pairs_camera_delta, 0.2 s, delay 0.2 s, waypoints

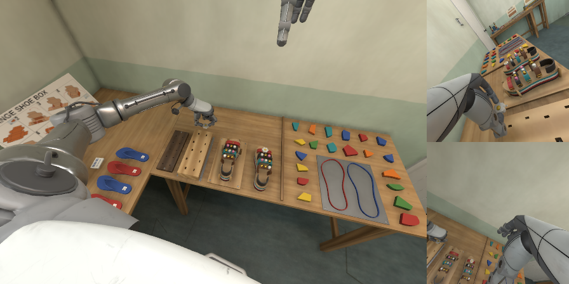R 139 -227 355, 0 62 79, 41 -72 56, 104, tips 9 -10 133, 25 112 135, 7 113 135, -11 113 131. L -36 -78 866, 6 62 78, -100 6 3, 12, tips 16 -30 122, 18 -69 124, 7 -48 68, -11 -46 60. Base. Head 24 52. Camera 762, 0 -62 -79

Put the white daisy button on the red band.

R: position x=-1 y=+0 z=+0 rotation rx=+0.1 ry=+0.0 rz=+0.0 | L: position x=+95 y=+20 z=-15 rotation rx=+0.5 ry=+0.4 rz=+0.4 grip=-12 thumb thumb_x=+0 thumb_y=-7 thumb_z=-1 index index_x=+1 index_y=+7 index_z=-3 middle middle_x=+0 middle_y=+0 middle_z=+0 ring ring_x=+0 ring_y=+1 ring_z=+0 | base forward=+0 left=+0 turn_left=+0.0
